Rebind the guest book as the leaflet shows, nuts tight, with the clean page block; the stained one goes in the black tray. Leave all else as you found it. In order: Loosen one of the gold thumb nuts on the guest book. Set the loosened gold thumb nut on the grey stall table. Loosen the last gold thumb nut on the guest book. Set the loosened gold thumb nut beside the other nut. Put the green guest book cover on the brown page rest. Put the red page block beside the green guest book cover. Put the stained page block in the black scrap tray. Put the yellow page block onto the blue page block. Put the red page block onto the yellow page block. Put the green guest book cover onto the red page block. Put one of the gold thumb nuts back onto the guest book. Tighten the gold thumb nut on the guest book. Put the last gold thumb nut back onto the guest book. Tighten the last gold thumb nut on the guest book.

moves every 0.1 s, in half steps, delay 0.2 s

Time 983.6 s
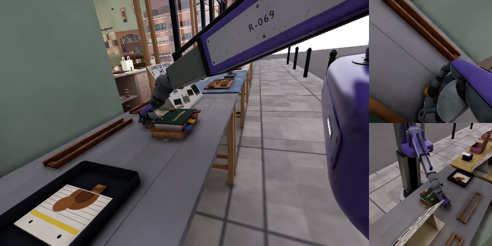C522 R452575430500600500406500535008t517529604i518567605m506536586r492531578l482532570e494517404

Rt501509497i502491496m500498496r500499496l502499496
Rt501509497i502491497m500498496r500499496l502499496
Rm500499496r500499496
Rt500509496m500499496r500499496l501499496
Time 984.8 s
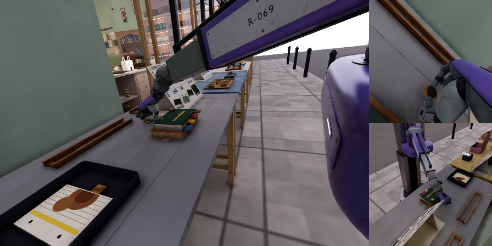C522 R452562430500600501401500517003t518530604i518564605m507532573r492528566l483530558e495504410

R529470473498410499500
R533486471497408501500
R534494471498406499500
R534496471498408499500
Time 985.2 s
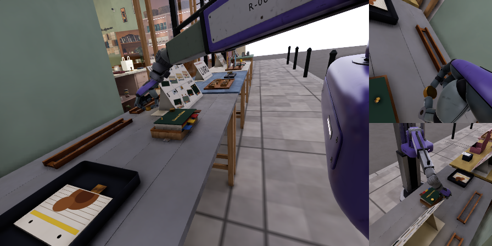C522 R457551425500600501410500457003t518530604i518564605m507533570r492528564l483531557e494497420

R533496471498410499500
R533494471497408497500
R531494470499410497500
R531496470499414497500
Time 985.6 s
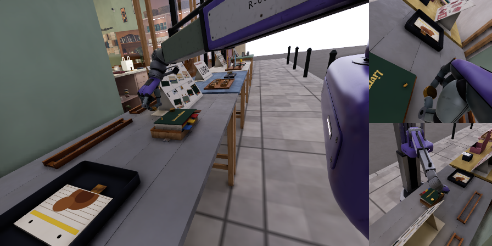C522 R464550419499600501457500410004t518530604i518564605m507533570r492528564l483531557e486496424

R527496475499430497500
R518496484499450497500
R510498491499472497500
hold
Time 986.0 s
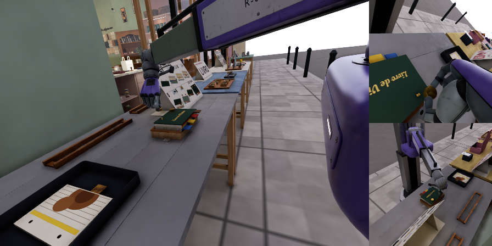C522 R470550413499600500512501401004t518530604i518564605m507533570r492528564l483531557e478496420

R503498499
hold
hold
R501502498
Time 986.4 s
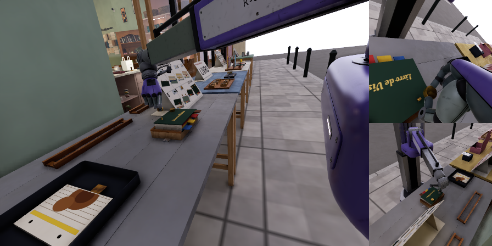C522 R470550413500600500520500402004t518530604i518564605m507533570r492528564l483531557e477496420

R500506500
R502508501
R502506501
R502506501
R502508501
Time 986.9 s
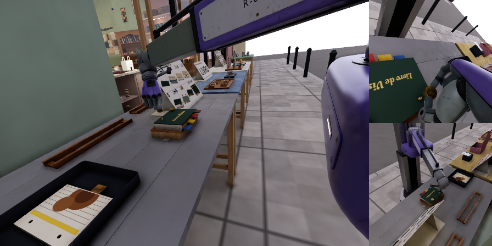C522 R470551413500600500520500402004t518530604i518564605m507533570r492528564l483531557e477497420

R502508501
R500508500
R501508498
R503508499
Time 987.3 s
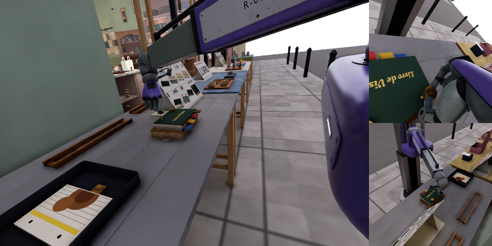C522 R470553413500600500520500402003t518530604i518564605m507533570r492528564l483531557e477499420

R503508499
R502508501
R500508500
R503508499
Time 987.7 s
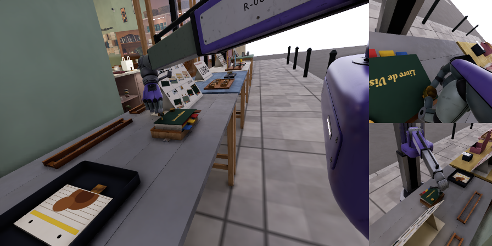C522 R470555413500600500520500402003t518530604i518564605m507533570r492528564l483531557e477501420

R503508499
R503506499
R501506498
R501508498
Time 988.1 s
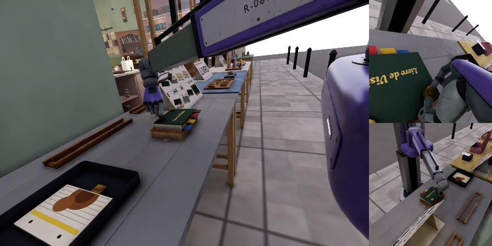C522 R470558413500600500520500402003t518530604i518564605m507533570r492528564l483531557e477503420

hold
hold
R503502499500502500500
R503502499500508500500t501510495r499501498l501500500
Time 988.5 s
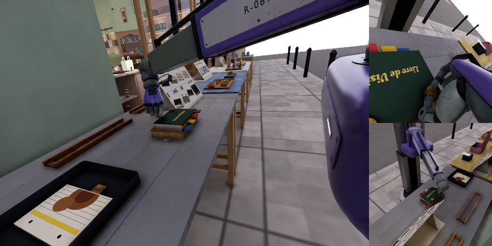C522 R470559413500600500520500402004t518530604i518565605m507533570r492528564l483531557e476504420

R502502501499522502500
R502500501499540502500
R502500501500560500500
R502502501500578500500
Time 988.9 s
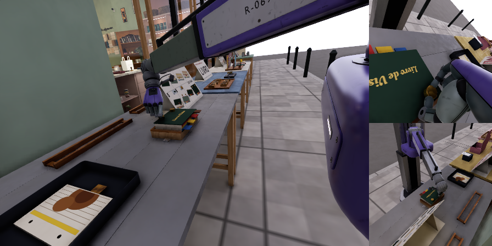C522 R470559413500600500504500400003t518531603i518565605m507533570r492529564l483531556e480504421

R504502502499596502500
R504500502499608502500
R502500501499614502500
R504500502499616502500t501509496i502489495r500500499
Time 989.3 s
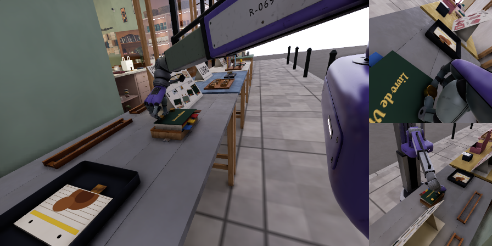C522 R470559414501600500441500419003t518531603i518565605m507533570r492529564l483531556e497504418

R504500500501616503500
R504502500502616501500
R503502499502618501500
R503500499502614501500
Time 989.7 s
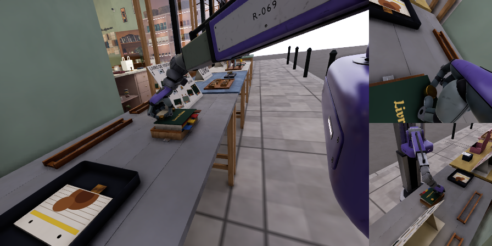C522 R471559414501600499400501491003t518531603i519565605m507533570r492529564l483531556e511503400

R503500499502606501500
R503500499502596501500
R503500499504590502500
R501500498504588500500
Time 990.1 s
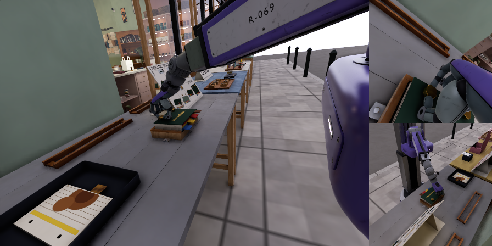C522 R472559414500600498423501564004t519530603i519565605m507533570r492529564l483531556e510502381

R501502498503588499500
R501502498501598498500
R501502498501608498500
R500500500503616499500
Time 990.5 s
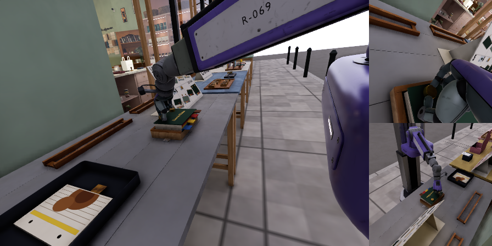C522 R472559413500600498479502598003t519531603i519565605m507533570r492529564l483531556e499502371

R500500500503616499500
R500502500501616498500
R500502500499618497500
R500502500499618497500
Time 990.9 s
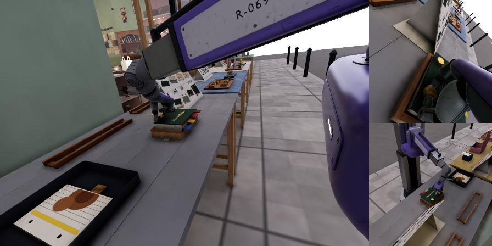C522 R472559412498600500559501581004t519530604i519565605m507533570r492529564l483531556e478503373

R499502502499616497500
R499502502499616497500
R499500502496612498500
R502500501496576498500
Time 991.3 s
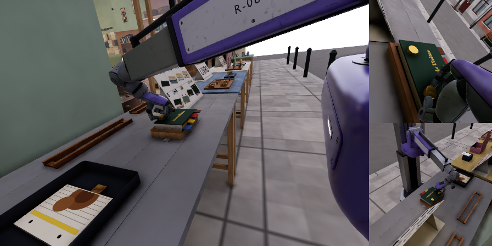C522 R471559412499600501600501508004t518530603i519565605m507533570r492529564l483531556e463504390

R504500502498532499500
R503500499498508499500
hold
Rt501508497i501491496l500500501
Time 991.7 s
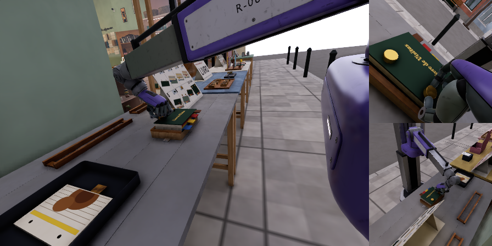C522 R471559412500600500596500473004t518530604i519565605m507533570r492529564l483531556e461504399

R504500502500498500500t500504499i500496499l500500501
R504498502500496500500t500499500i500501500r501500500l501500500
R504498500500492500500r501500500l501500500
R503498499500486500500t500499500r499500500
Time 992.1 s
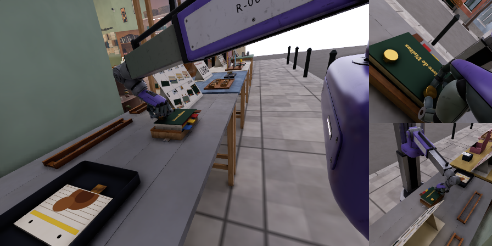C522 R471559412500600500597500475004t518530604i518565605m507533570r492529564l483531556e462504399

R503496499500454500500t500499500i500501500r499500500
R504496500500416500500t500497500i500502500
R504496500500394500500t499494500i499506500m500500504r500500503l500500502
R504498500500386500500t499494500i499505500m500502508r500499505l500500508
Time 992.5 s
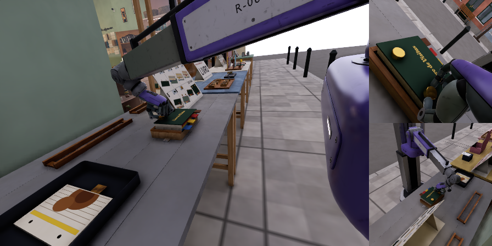C522 R471559413500600500600500509007t518528604i519567605m507533570r492529564l483531556e463504391

R504498500502384501500t499497500i499503500m500502509r499501509l500500507
R504496502502386501500t499500500m499503509l500501509
R504496502502384501500t500501500m499502507l500501506
R504498502501388503500m500501506r500501503l500501505
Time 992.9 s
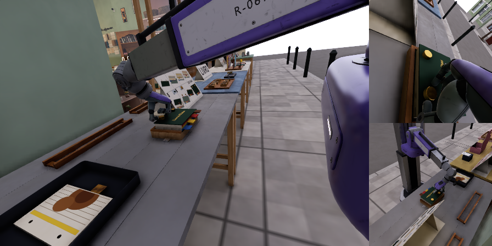C522 R472559413501600499560501580015t517523604i517572605m507535580r492529573l483530564e477503374

R502498501500390504500m500501503r500501503l500502504
R502498501500390504500m500501502l500501502
R502498501503398503500m500501502r500501502l500501502
R503496503503404503500m500500502l500500502
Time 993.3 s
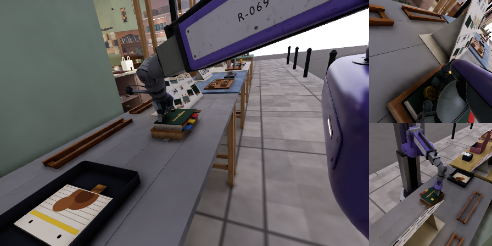C522 R472559413501600498482502598015t517524604i517572605m506536585r492531577l482532569e497502371

R501496503500408504500
R500496504498408504500
R500496504500410504500
R498498504500404504500
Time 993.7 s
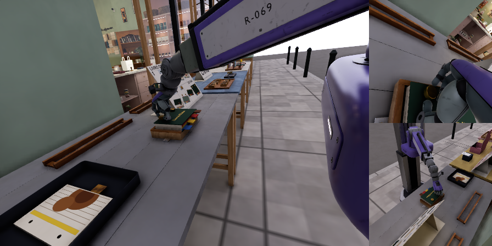C522 R472559413502600499423502564015t517524604i517572605m506536587r492531578l482532570e510502380

R497498501498394504500
R497498503497388501500
R497496501497386501500
R497496501497386501500
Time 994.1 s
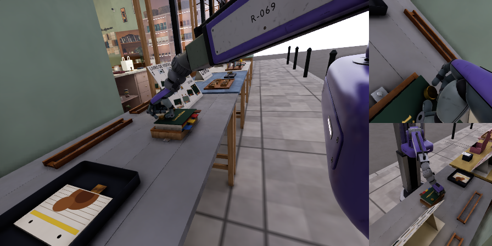C522 R471559414501600501400501493015t517524604i517572605m506536587r492531578l482532570e511503398

R498498499497388501500
R500498500497420501500
R500496500496464500500
hold
